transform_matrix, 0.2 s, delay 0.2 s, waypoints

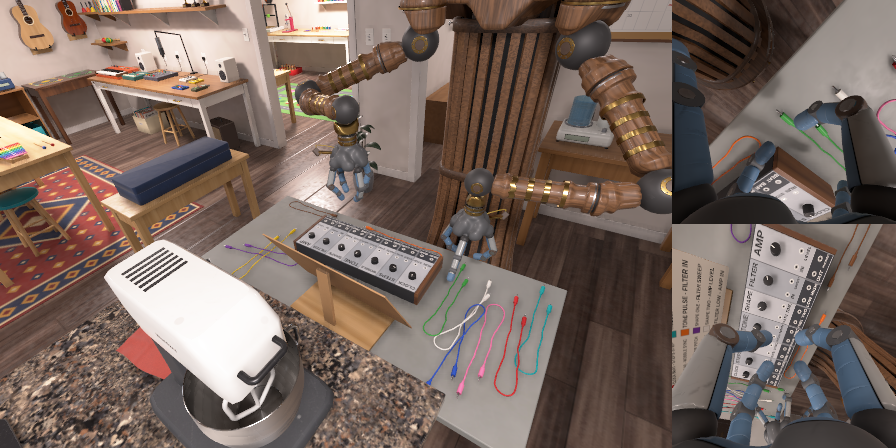R 519 -271 260, 0 0 -100, -89 46 0, 52, tips 0 -36 179, 36 0 179, 0 36 179, -35 0 179. L 406 108 57, 0 0 -100, 0 100 0, 44, tips 0 32 163, 144 0 160, 0 -32 163, -146 0 158. Base. Camera 1343 325 879, -62 -51 -59, -58 81 -9
right matrix: -0.458 -0.889 0.002 0.519 -0.889 0.458 0.002 -0.271 -0.003 -0.001 -1.000 0.260; gripper: 0.052; thumb: 0.000 -0.036 0.179; index: 0.036 0.000 0.179; middle: 0.000 0.036 0.179; ring: -0.035 0.000 0.179
left matrix: -1.000 0.003 0.002 0.406 0.003 1.000 -0.001 0.108 -0.002 -0.001 -1.000 0.057; gripper: 0.044; thumb: 0.000 0.032 0.163; index: 0.144 0.000 0.160; middle: 0.000 -0.032 0.163; ring: -0.146 0.000 0.158
base: 0.000 0.000 0.000

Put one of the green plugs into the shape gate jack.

right matrix: -0.464 -0.886 -0.003 0.519 -0.886 0.464 0.004 -0.271 -0.003 0.005 -1.000 0.260; thumb: 0.000 -0.036 0.178; index: 0.035 0.000 0.179; middle: 0.000 0.035 0.179
left matrix: -1.000 0.003 -0.004 0.404 0.003 1.000 0.003 0.108 0.004 0.003 -1.000 0.046; gripper: 0.040; thumb: 0.000 0.029 0.163; index: 0.146 0.000 0.158; middle: 0.000 -0.027 0.163
